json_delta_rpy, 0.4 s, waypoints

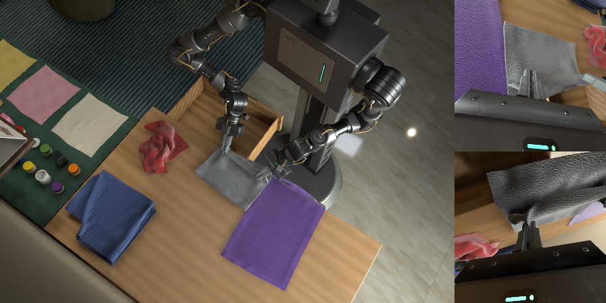R 382 -142 869, 61 25 -75, -20 97 17, 4. L 376 47 865, 62 -35 -70, -19 -94 30, 4. Base. Camera 957 475 2482, -31 -33 -89, -69 72 -3

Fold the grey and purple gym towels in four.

{"right": {"position": {"x": -21.8, "y": -4.1, "z": -27.8}, "rotation": {"roll": -0.1, "pitch": -0.3, "yaw": -0.1}, "grip": 0.00}, "left": {"position": {"x": -23.4, "y": 0.1, "z": -28.1}, "rotation": {"roll": 0.1, "pitch": 0.1, "yaw": 0.0}, "grip": 0.00}}
